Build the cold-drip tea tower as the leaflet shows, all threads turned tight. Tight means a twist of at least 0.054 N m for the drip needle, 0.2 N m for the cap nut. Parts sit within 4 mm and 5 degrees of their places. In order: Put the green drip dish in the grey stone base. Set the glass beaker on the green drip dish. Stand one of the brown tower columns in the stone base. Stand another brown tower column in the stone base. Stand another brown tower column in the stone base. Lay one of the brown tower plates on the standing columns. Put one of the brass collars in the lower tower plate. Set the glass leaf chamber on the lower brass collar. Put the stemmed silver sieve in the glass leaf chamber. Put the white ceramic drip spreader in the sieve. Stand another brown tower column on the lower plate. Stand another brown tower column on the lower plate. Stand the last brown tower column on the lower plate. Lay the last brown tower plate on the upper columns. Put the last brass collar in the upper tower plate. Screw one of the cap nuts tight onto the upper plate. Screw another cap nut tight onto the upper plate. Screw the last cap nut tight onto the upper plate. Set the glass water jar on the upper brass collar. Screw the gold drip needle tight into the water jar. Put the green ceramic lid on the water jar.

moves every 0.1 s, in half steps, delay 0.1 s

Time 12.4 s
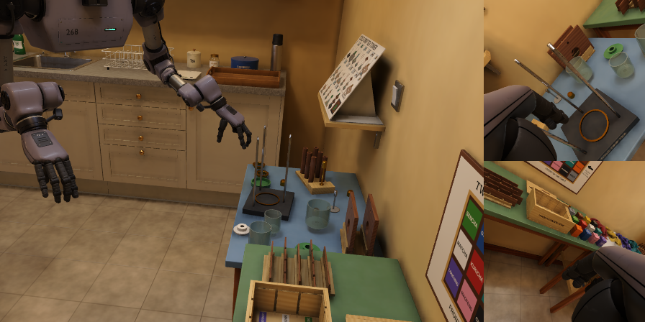C523 R396615469499600495577498436096t515488623i526605624m505606625r484606622l460602603e328598543 L498639613504599510406500535092t515508624i525402627m505399625r489460566l473462559e418576676

L538566569510482494500
L548568564510488494500
L554570555508492494500
L563572545505494495500
L567572535505494497500
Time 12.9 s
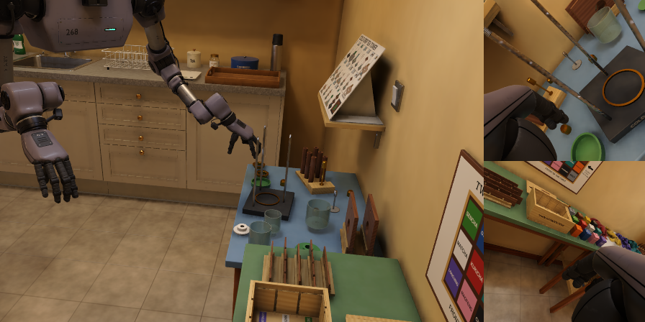C523 R396615469499600495577498436096t515488623i526605624m505606625r484606622l460602603e328598543 L510657632506598519402502520092t515508624i525402627m505399625r489460566l473462559e423578674

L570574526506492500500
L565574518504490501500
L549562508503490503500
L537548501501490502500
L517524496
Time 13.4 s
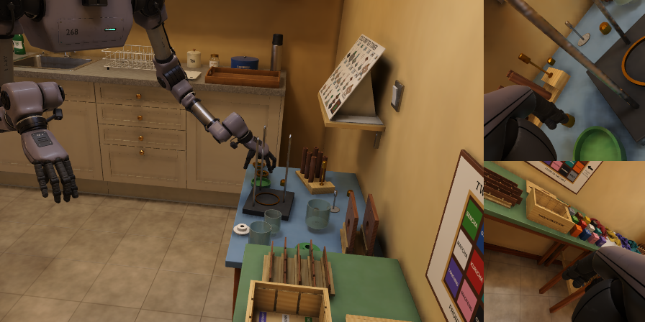C523 R396615469498600495577498436096t515488623i526605624m505606625r484606622l460602603e329598543 L527676640503597523401500513092t515508624i525402627m505399625r489460566l473462559e435589657

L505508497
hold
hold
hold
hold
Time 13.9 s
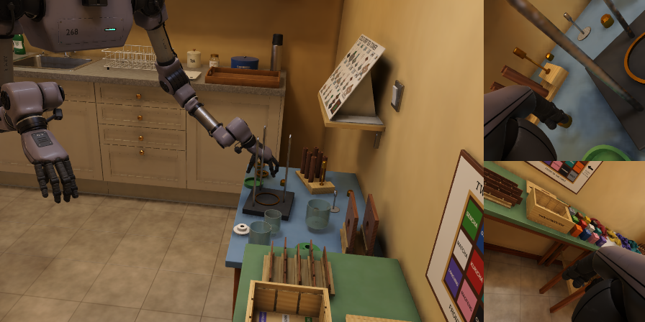C523 R396615469499600495577498436096t515488623i526605624m505606625r484606622l460602603e328598543 L529679639503597523401500510093t515508624i525402627m505399625r489460566l473462559e437591653

L484496498
L467492498500498502500
L461498499
L471504499500502500500
L484506500500502498500
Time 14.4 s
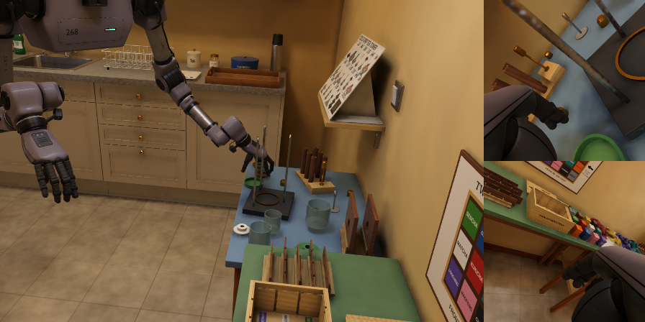C523 R396615469498600495577498436096t515488623i526605624m505606625r484606622l460602603e328598543 L523679639502597523400499510093t515508624i525402627m505399625r489460566l473462559e433590655

hold
hold
hold
L500524500
L502548500502500500500
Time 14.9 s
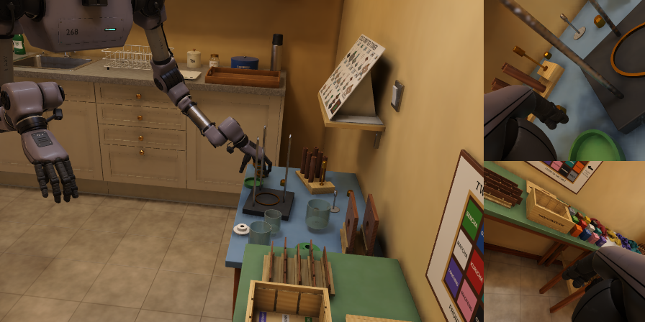C523 R396615469499600495577498436096t515488623i526605624m505606625r484606622l460602603e328598543 L521680639503597523401500510093t515508624i525402627m505399625r489460566l473462559e431590656

L500554498
L500544498
L500524502
L500508500
hold
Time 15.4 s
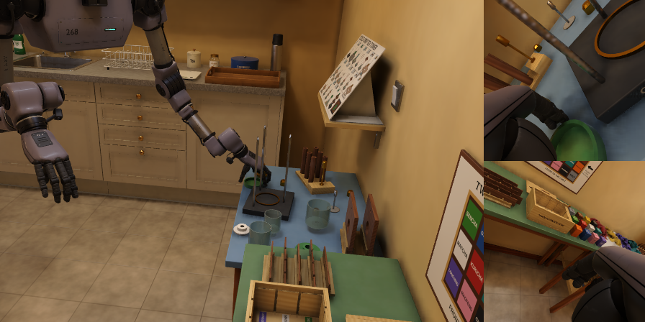C523 R396615469498600495577498436096t515488623i526605624m505606625r484606622l460602603e328598543 L521690639502597524401500510093t515508624i525402627m505399625r489460566l473462559e434594647

Lt500498500i500496499m500503500
Lt500495500i500499499m500506500
hold
Lt500496500i500502499m500506500
Lt500495500i500503500m500506501
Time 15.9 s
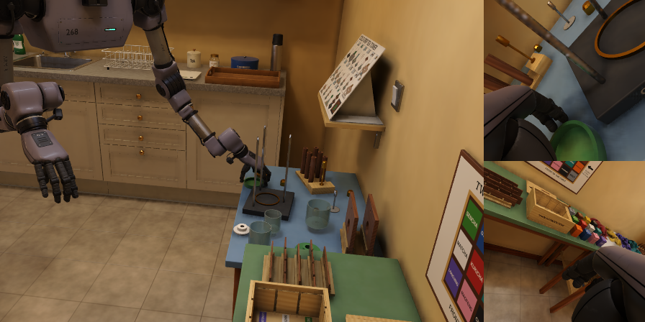C523 R396615469499600495577498436096t515488623i526605624m505606625r484606622l460602603e328598543 L521690639502597524401500510086t515503624i525401626m505404625r489460566l473462559e434594647

Lt500495500i500504500m500506500
Lt500501500i500505500m500501500
Lt500501500
Li500504500
Li500504500
Li500504500
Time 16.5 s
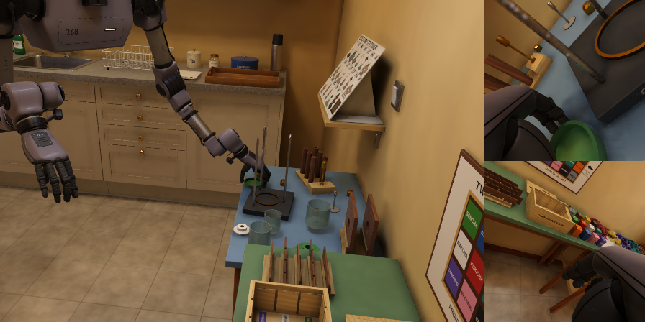C523 R396615469499600495577498436096t515488623i526605624m505606625r484606622l460602603e328598543 L521690639502597524401500510081t515503624i525407626m505407625r489460566l473462559e434594647

Lt500494501i500501500m500502500
Lt500488501i500502500m500505500r500500497l500500498
Lt500482502i500505501m500507500
L500496500t501484501i500507501r500500497l500500497
L500484500i499509501m500509500r500500497
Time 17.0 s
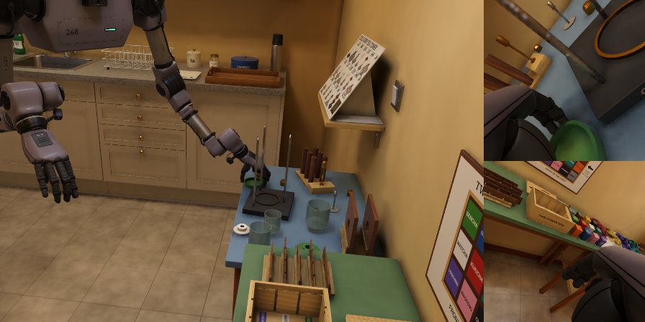C523 R396615469499600495577498436096t515488623i526605624m505606625r484606622l460602603e328598543 L521690639502597524401500510077t515500625i525408626m505407625r489460564l473462558e434594647

L500470500r500500497l500500498
L500466502r500500497l500500498
L500470500
L500480500i500507500m500508499r500499497l500499498
hold
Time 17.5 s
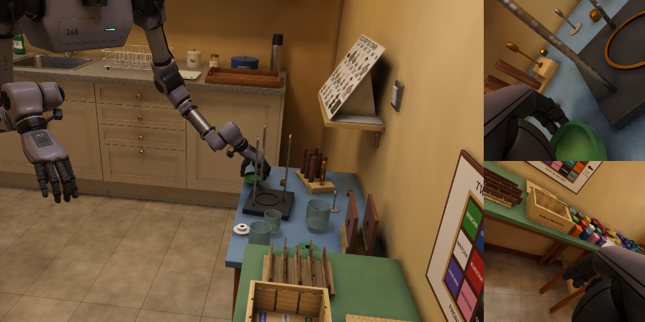C523 R396615469499600495577498436096t515488623i526605624m505606625r484606622l460602603e328598543 L521683639502597524401500510077t515501625i525409626m505408625r489460560l473462554e432592652

Lr500499498l500499498
hold
L504498499498500500500t501484501r500499498l500499498
L520482501491500502500
L541462502485502502500
L556440491481510501500
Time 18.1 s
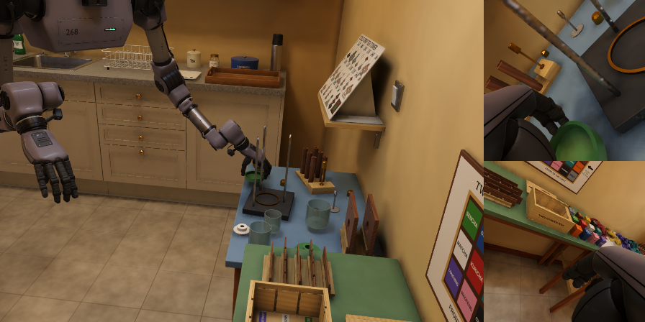C523 R395615469498600495577498436096t515488623i526605624m505606625r484606622l460602603e328598543 L523681639502598521401500510077t515501625i525409626m505408625r488458556l472460551e433591654

L557426477478518499500
L551414469484524496500
L545406468493528494500
L539404468500528492500
L538402470505526489500
